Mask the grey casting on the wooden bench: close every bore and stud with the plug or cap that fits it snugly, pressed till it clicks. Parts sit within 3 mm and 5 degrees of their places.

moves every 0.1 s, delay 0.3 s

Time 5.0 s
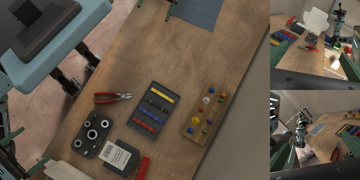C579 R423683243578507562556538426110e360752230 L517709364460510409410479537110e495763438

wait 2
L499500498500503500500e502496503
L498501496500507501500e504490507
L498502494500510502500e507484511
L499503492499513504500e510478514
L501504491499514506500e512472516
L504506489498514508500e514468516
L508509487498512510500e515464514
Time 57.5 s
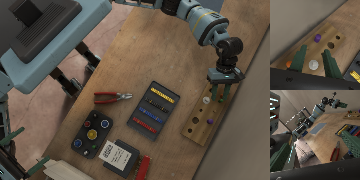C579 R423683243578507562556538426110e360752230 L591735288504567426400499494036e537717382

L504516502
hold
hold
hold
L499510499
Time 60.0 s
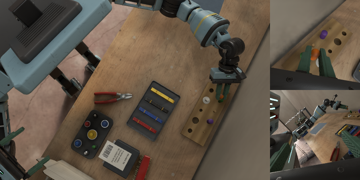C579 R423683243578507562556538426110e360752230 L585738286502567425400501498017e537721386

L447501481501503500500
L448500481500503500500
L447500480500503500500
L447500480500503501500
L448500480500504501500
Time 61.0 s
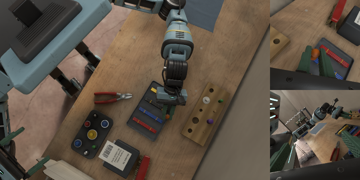C579 R423683243578507562556538426110e360752230 L528737263494567426400500508017e536723376

L447500480500503500500
L447500480500503500500
L448500481500503500500
L448499480500503501500
L448500480500503500500
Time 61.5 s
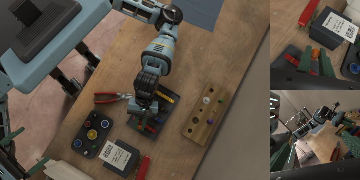C579 R423683243578507562556538426110e360752230 L500737252490567426401500514017e531723359

L448500480500503500500
L448500481
L448500481500502500500e474496466
L448500480500503500500e471494466
L448502480e468496468
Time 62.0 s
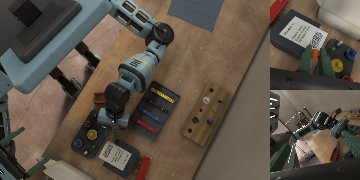C579 R423683243578507562556538426110e360752230 L471737241486567427402500520017e519723340

L451505482500502501500
L464512487
L479517492
L492512497
hold
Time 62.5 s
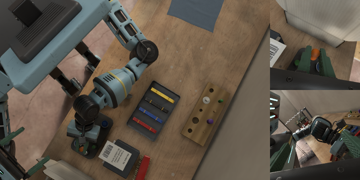C579 R423683243578507562556538426110e360752230 L444739230483567428403500523017e503722324

L500500500
hold
L501500500
L507500498
L514501496
L519504495
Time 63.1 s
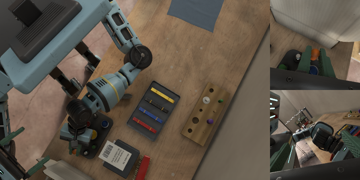C579 R423683243578507562556538426110e360752230 L441743229482567428403500524017e502724323

L520509494
L513512496
L504514499
L500512500
L500510500
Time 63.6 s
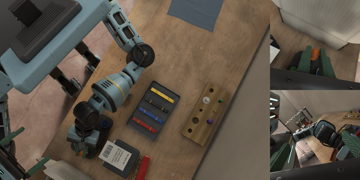C579 R423683243578507562556538426110e360752230 L449746226482567428403500524017e505725326

L500511500
L500513500
L500514500
L500514500
L500512500
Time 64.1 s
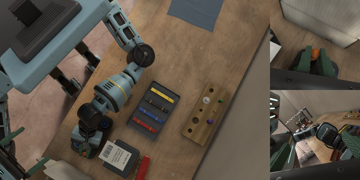C579 R423683243578507562556538426110e360752230 L449752226482567428403500524017e504729327

L500512500
L500505499
L500499500
L500497500
hold
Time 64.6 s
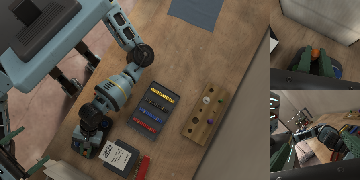C579 R423683243578507562556538426110e360752230 L449755226482566427403501524017e504731327

hold
L500497500500500500519
hold
hold
hold
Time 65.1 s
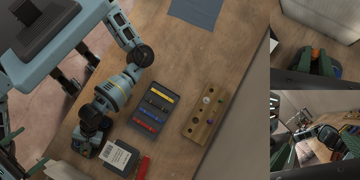C579 R423683243578507562556538426110e360752230 L449755226482566427403500524025e504730327

L501491500e502492499
L502475501e504483497
L513468505500498500500e510481502
L529472512501495500500
L543480517501493500496
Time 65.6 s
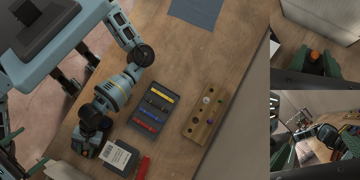C579 R423683243578507562556538426110e360752230 L450749226483567427403500524036e505727326

L549491519501492500500
L551498519501490500500
L552501519502489501500
L552501519502489501500
L553501520502488500500e521497529
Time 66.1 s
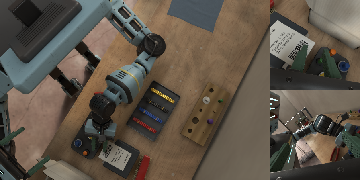C579 R423683243578507562556538426110e360752230 L472740235492568427401500510032e517723337

L553501520502487500500e519496528
L552500520502487500500e516497527
L552500520502486501500e514498526
L553500520501486501500e512498525
L553501520502486500500e510499523
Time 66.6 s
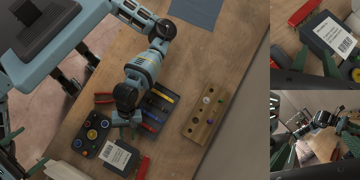C579 R423683243578507562556538426110e360752230 L500740247508570429401499487032e528722352

L553500520502486500500e509497522
L552501519502486500500e508496520
L552501519502485501500e507496520
L552500520502486501500
L553500520502486500500
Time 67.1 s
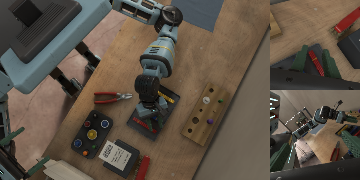C579 R423683243578507562556538426110e360752230 L529740258526572435408498461032e533721365

L553500520501486500500
L552500520501487500500
L552500520502487500500
L552500520502488500500
L552500520501488501500
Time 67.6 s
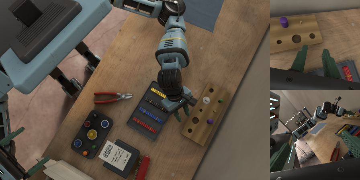C579 R423683243578507562556538426110e360752230 L557740269540574446421498439032e536719374

L552500520501489501500
L552502520501490500500
L551504519501491500500e500495500
L542510516501493500500e500496499
L527516510500495499500
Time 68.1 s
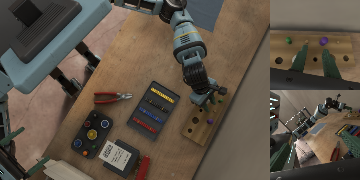C579 R423683243578507562556538426110e360752230 L585741281549576457435499424032e536717376

L513516505
L504508502
hold
L500500500
hold
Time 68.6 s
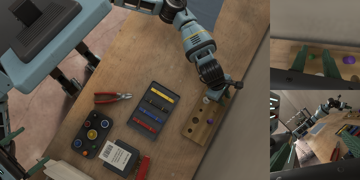C579 R423683243578507562556538426110e360752230 L598746286553576462441500419032e536718376

L500506500
L498516500501500501500
L498521500
L499519499500500500500
L500513500
L500505500
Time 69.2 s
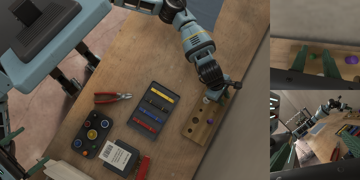C579 R423683243578507562556538426110e360752230 L598751286552576462441500419032e536720376

L500501500
L500500500500500500468
hold
hold
L500500500
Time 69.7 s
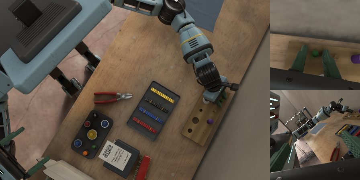C579 R423683243578507562556538426110e360752230 L598755286553576462441500419032e536722376

L500498500
L499485500
L495472499
L478471497500503500500
L459479495500506500500
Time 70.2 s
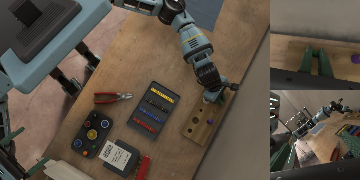C579 R423683243578507562556538426110e360752230 L598755286553576462441500419013e536721376

L449489494500508500500
L445496493501509500500
L443500493501510501500
L443501493500510501500
L443501492500511501500e500501502
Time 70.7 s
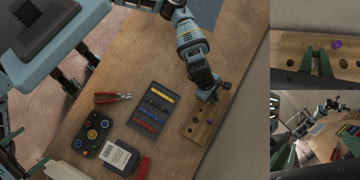C579 R423683243578507562556538426110e360752230 L580743284549576457434500424013e537719381

L443501492500512500500
L442501492500512500500
L443501493500512501500
L443500492500513501500
L443500492500513500500
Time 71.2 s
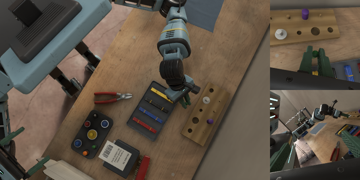C579 R423683243578507562556538426110e360752230 L550743279540576448421500439013e537720381

L443501493501513500500e498500485
L444500493501513500500
L444500493500513500500
L443500492500513500500
L444500492500512501500
